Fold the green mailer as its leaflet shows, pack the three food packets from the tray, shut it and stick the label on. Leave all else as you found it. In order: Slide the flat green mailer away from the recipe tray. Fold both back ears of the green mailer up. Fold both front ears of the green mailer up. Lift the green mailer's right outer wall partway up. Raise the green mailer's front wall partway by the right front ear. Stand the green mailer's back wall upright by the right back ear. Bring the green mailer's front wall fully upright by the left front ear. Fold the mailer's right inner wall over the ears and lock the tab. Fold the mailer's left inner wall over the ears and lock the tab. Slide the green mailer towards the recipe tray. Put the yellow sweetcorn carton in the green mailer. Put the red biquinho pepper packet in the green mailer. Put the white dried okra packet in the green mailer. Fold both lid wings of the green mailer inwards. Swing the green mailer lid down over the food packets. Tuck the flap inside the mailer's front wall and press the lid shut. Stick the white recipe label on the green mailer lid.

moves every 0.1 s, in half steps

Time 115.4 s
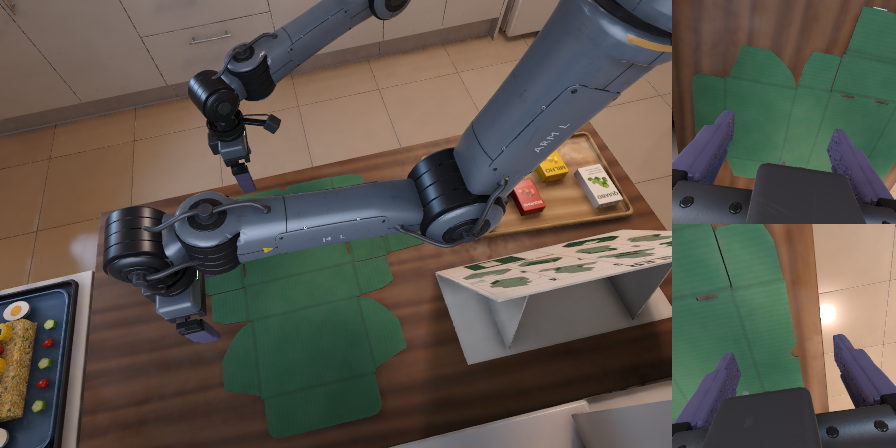C561 R442678383500600500479500598094e518607431 L443651298500600500479500598094e532604315

hold
B500499502
B501495507
B502490514
B503485521
B504480527
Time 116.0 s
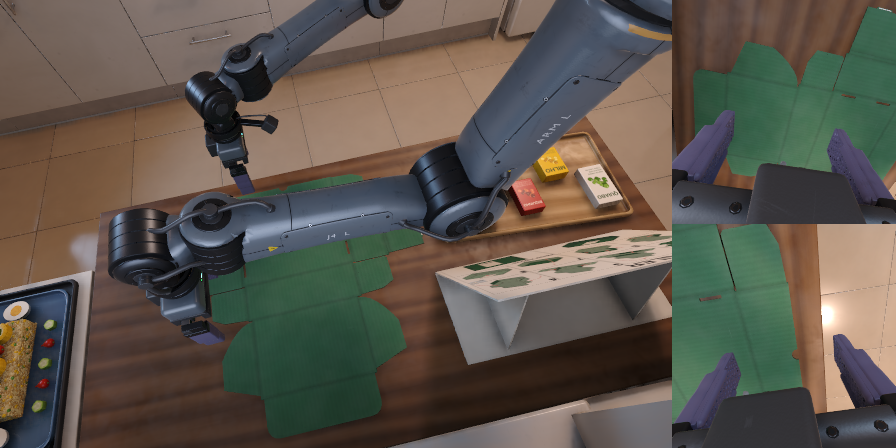C561 R441678382500600500475500597094e514607433 L445651297500600500475500597094e533604317

B505475534
B506471541
B508467547
B509463552
B510460556
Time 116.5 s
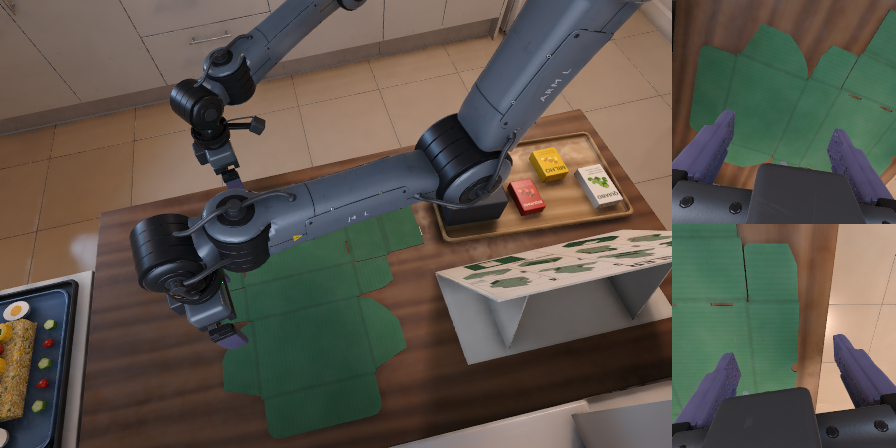C561 R435678378500600500460500592094e498607440 L452651295500600500460500592094e536604329

B510457561
B511453566
B512450570
B513448574
B514446577
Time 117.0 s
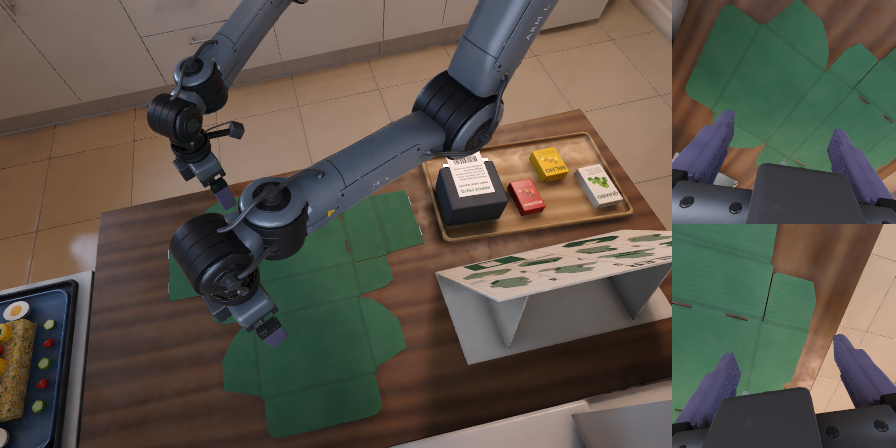C561 R426678370500600500437500578094e472607447 L465651295500600500437500578094e537604349

B515445579
B515444580
B515442582
B515442582
B515442582
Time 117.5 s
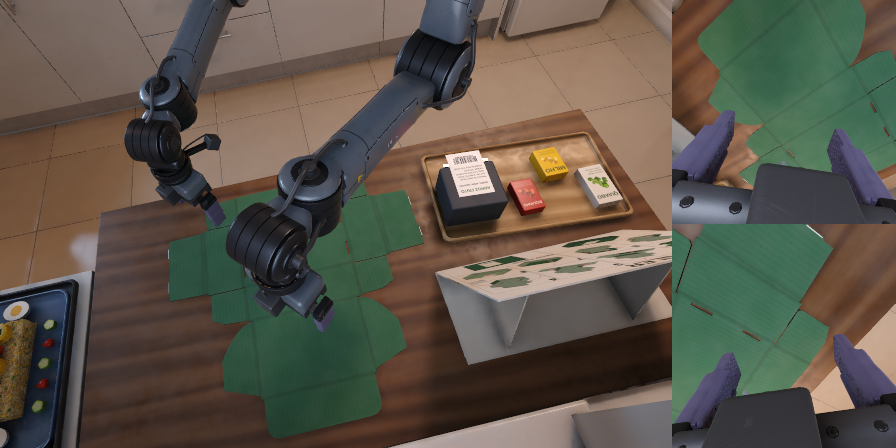C561 R420678358500600500416500555094e440607445 L480651299500600500416500555094e531604372

B515442582
B515443581
B515445579
B514447577
B513448574
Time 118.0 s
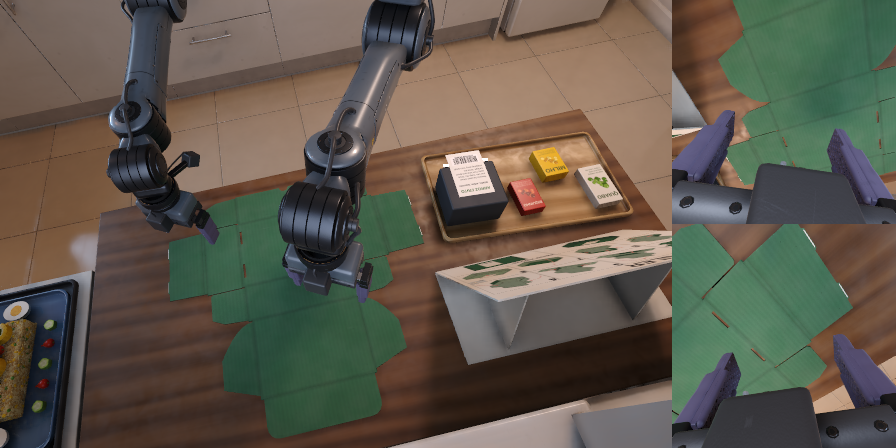C561 R417678344500600500404500527094e409607433 L493651306500600500404500527094e519604392

B512450570
B511453566
B511456562
B510460557
B509464552
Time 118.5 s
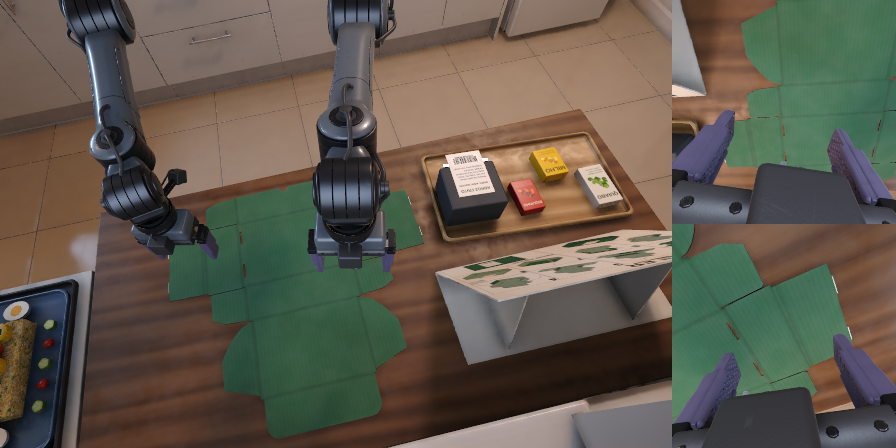C561 R418678333500600500400500502094e389607417 L501651315500600500400500502094e505604405

B507467547
B506471541
B505476534
B504480527
B503485521
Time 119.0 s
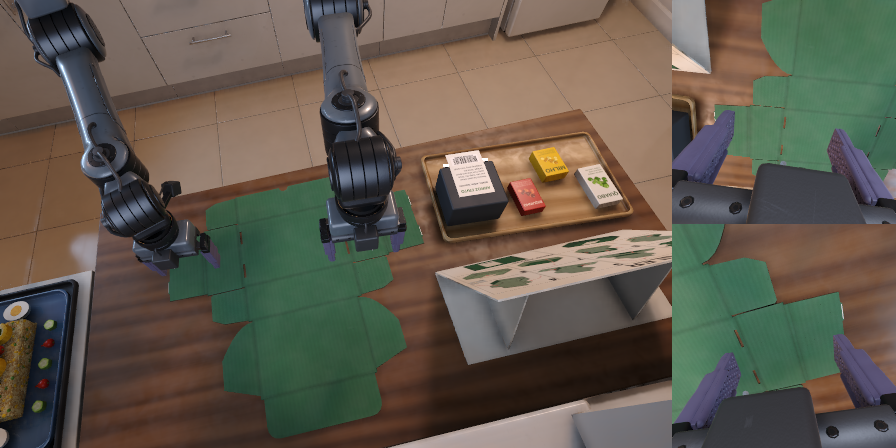C561 R420678327500600500401500487094e378607406 L505651321500600500401500487094e495604411

B502490514
B501495507
hold
hold
hold
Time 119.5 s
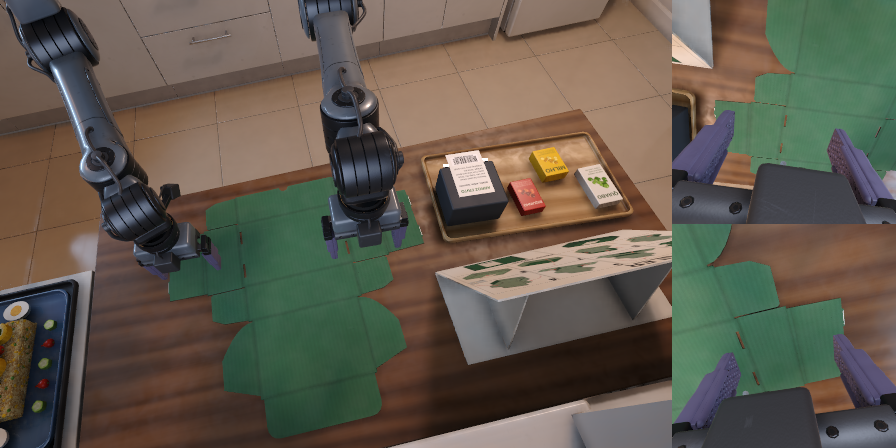C561 R421678326500600500401500484094e377607403 L505651322500600500401500484094e493604412

R500510500e500510500 L500510500e500510500
R500528500e500528500 L500528500e500528500
R500540500e500540500 L499542501e500540500
R500542500e500542500 L499544501e500542500
R500538500e500540500 L500538500e500540500
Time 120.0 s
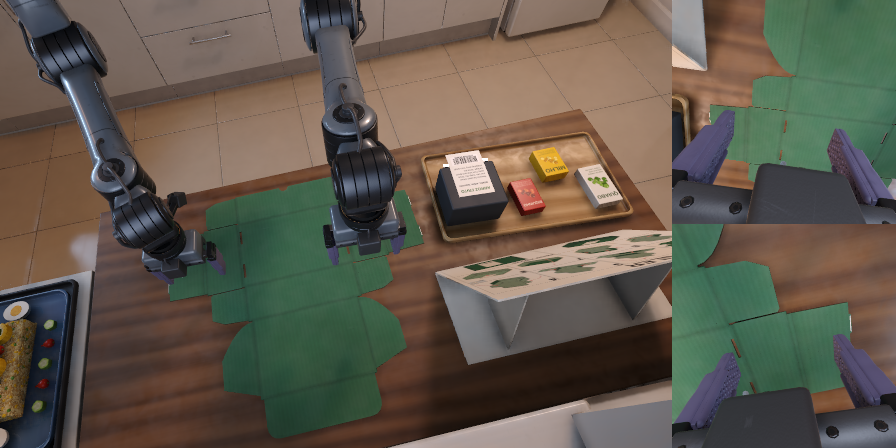C561 R421686326500600500401500484094e377615403 L505660322500600500401500484094e493612412

R500526500e500530500 L501524499e500530500
hold
hold
hold
hold
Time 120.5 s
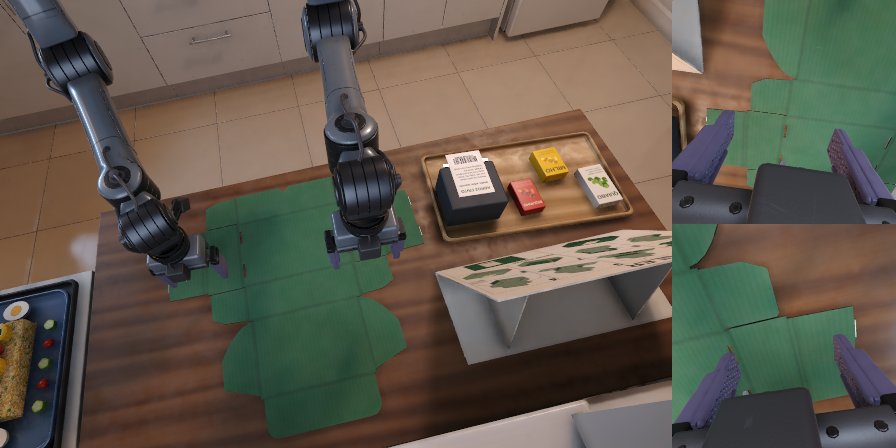C561 R421689326500600500401500484094e377618403 L505662322500600500401500484094e493615412

hold
hold
L501500496497502497500
L504496487493506493500
L506490479490512488500
L505486469485518484500
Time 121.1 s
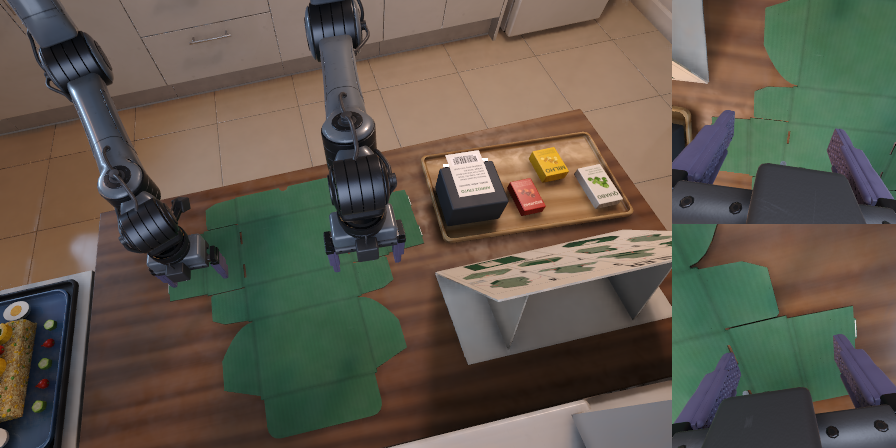C561 R421689326500600500401500484094e377618403 L506661320505600495401505489094e496615412

L501482460481524479500
L493480455475528477500
L480478448472532477500
R500500500 L467474445470532480500e551490498
L454468438464526486500e559482489
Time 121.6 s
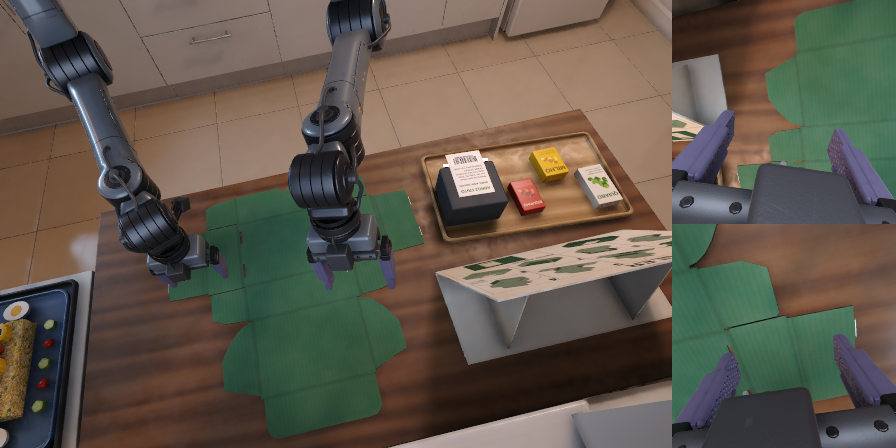C561 R421689326500600500401500484094e377618403 L502656306521593468404526512094e507614412

L444464437462518494500e559476481
L436466443462514503500e560468474
L431478457465514511500e561462472
L437494477474514517500e564458475
L448516500484516520500e567454478
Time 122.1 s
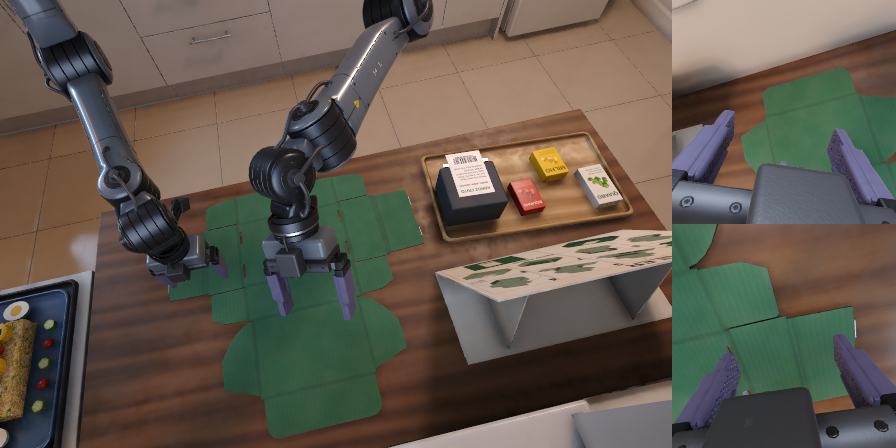C561 R421689326500600500401500484094e377618403 L485649293512577438406528517094e524604405

L467540524495518520500e570448483
L492558550508516518500e570444489
L518572569518512516500e568442495
L540580583526506516500e565442500
L559580598532500516500e561444505
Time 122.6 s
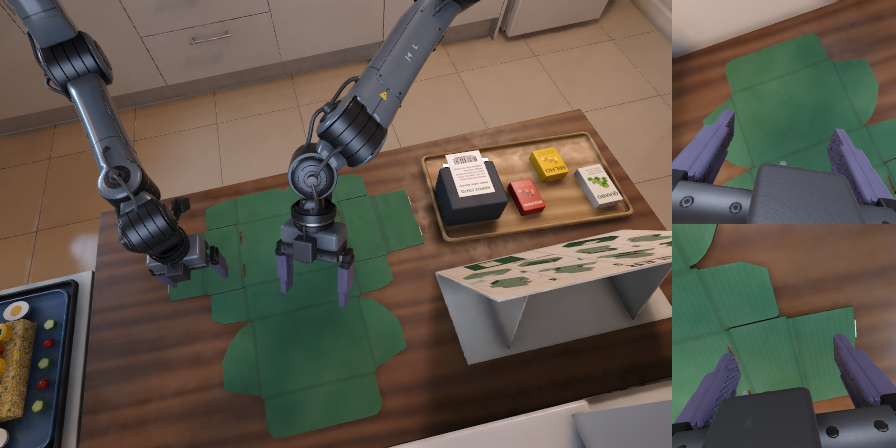C561 R421689326500600500401500484094e377618403 L485666308492583444405510530094e543589403

L573572606534494513500e555446508
L582564609537488510500e547448511
L585554606537484507500e540454513
L580542599536482506500e534458513
L570530589531482505500e527466512
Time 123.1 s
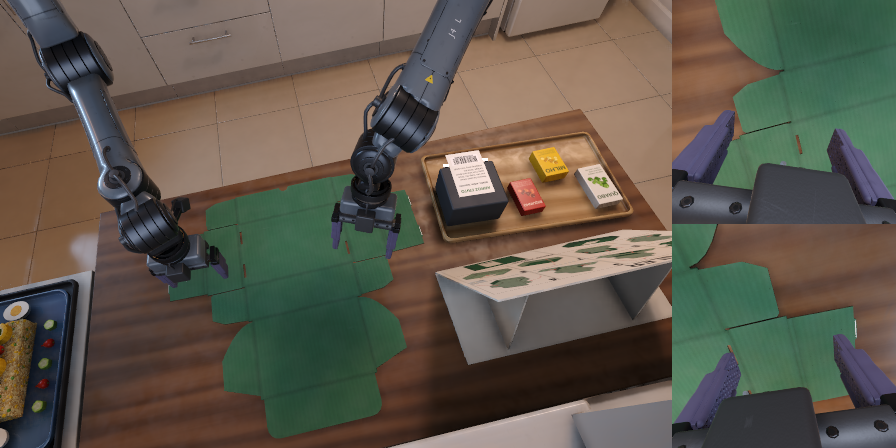C561 R421689326500600500401500484094e377618403 L506682338488595473402493519094e556576406

L558522576526484502500e522472512
L543516559518488501500e516480509
L530508539513492501500e510486507
L515504519507496501500
L504500504503498500500
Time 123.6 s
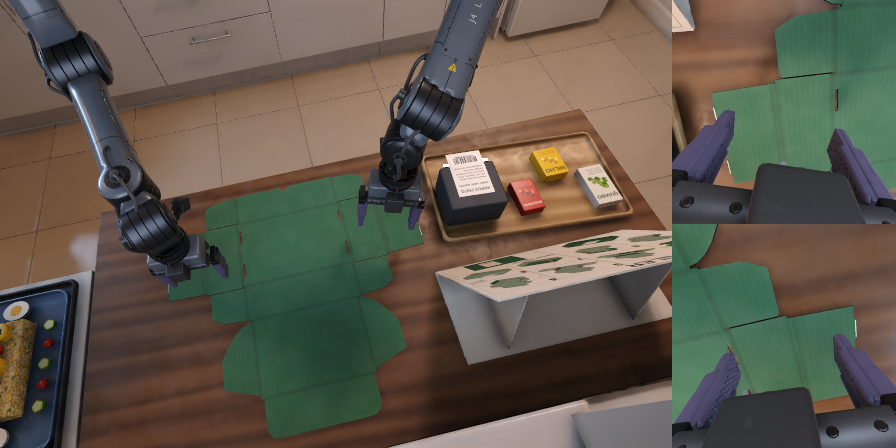C561 R421689326500600500401500484094e377618403 L517686352488598487401489507094e560571409

hold
L499500499
hold
hold
R505494494497500500500
R515482481492500500500
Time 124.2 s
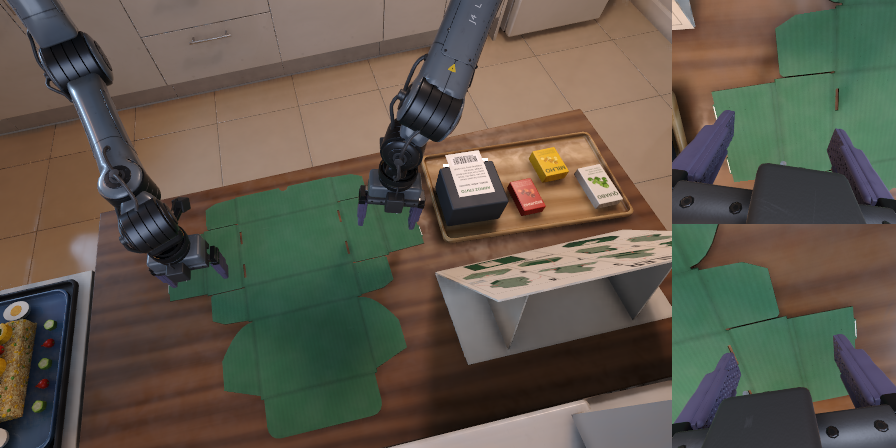C561 R421688326500600499401500484094e377618403 L517686352488599487401489507094e559571409

R528468466484498499500
R542454457479498499500e488494469
R554442454474498498500e482490458
R563434450469494495500e478486453
R575436455466490490500e477482448
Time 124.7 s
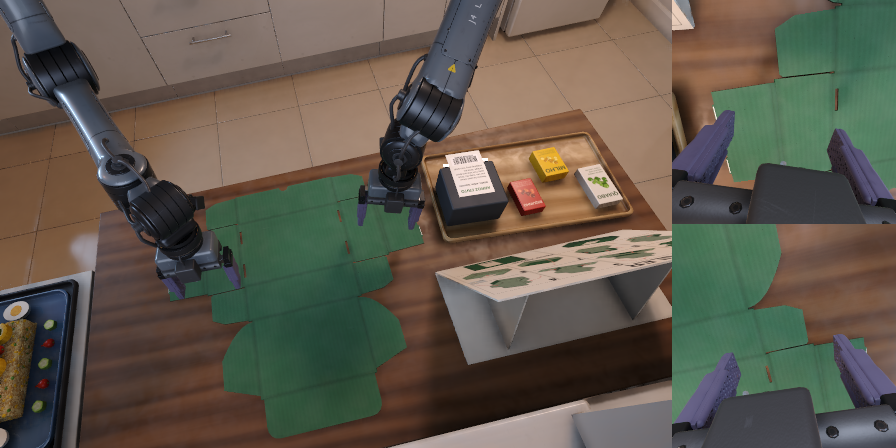C561 R434675314502597477402498482094e373616394 L517686352488598487401489507094e559571409

R581444463466484487500e471478443
R577456476468478484500e467472436
R570472492475474482500e461466433
R553494511485472484500e459460432
R529514527497472486500e457456435
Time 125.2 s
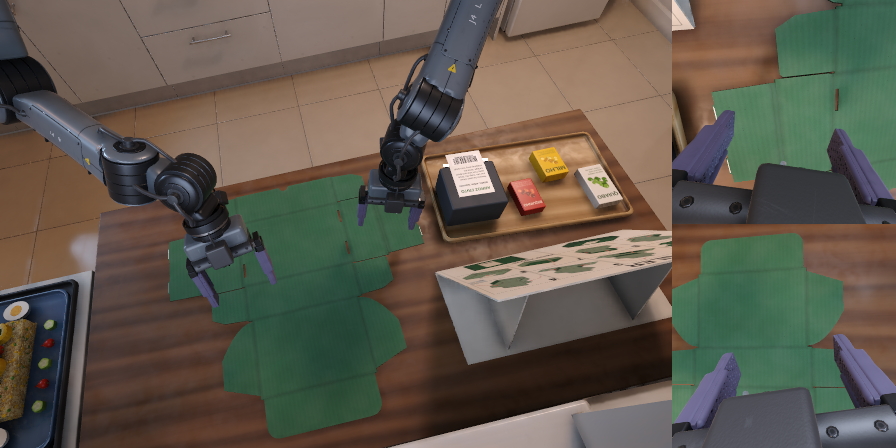C561 R453665310522587456408504462094e363607376 L517686352488598487401489507094e559571409

R500532541508474491500e455452439
R471546549515478498500e456450445
R442552550521484503500e457450452
R421554550526490508500e459450459
R407550544527496512500e463452466
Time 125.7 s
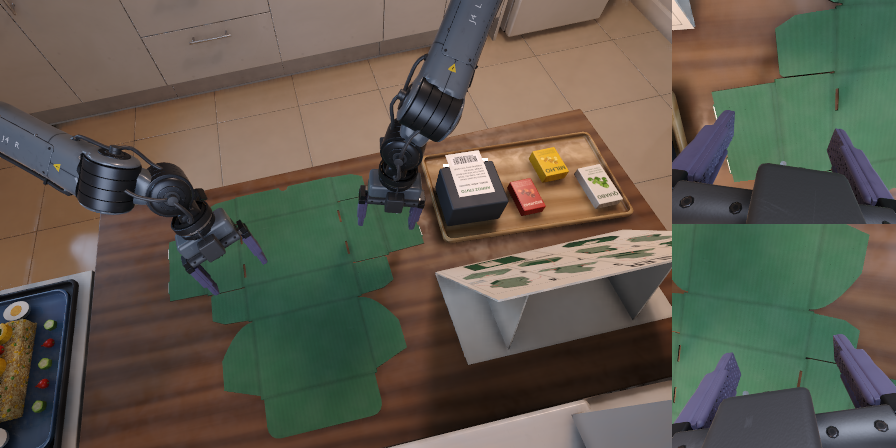C561 R443677322529592473415512448094e351594362 L517686352488598487401489507094e559571409

R404542539527500515500e469458471
R409534533525504515500e475464477
R422524525520506513500e480470484
R443514518515504511500e485478489
R466508510509504505500e493488493
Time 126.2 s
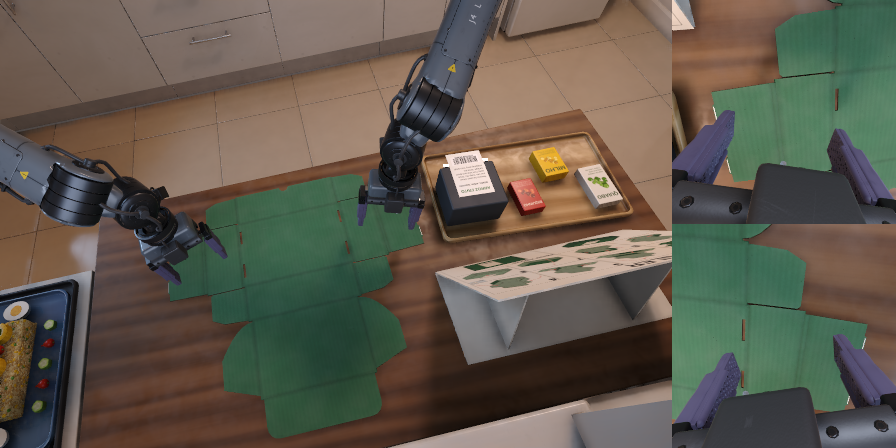C561 R421685330517598491412511453094e344585356 L517686352488598487401489507094e559571409

R487504505
hold
hold
hold
R500538500500498503460 L500538500500500500460
R500572500500498503460 L500570500500500500460
